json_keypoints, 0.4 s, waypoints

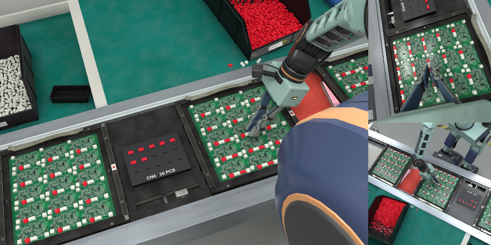R 501 159 57, -13 41 -90, 96 30 0, 8. Base. Camera -141 300 898, 62 4 -78, -1 -100 -6
{"arm": {"points": [516.6, 109.8, 165.6, 487.7, 154.6, 57.2, 514.5, 162.9, 57.1]}, "base": [0.0, 0.0, 0.000]}

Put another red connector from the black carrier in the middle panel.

{"arm": {"points": [516.1, 109.6, 165.9, 481.9, 152.7, 57.4, 519.6, 164.4, 57.3]}}
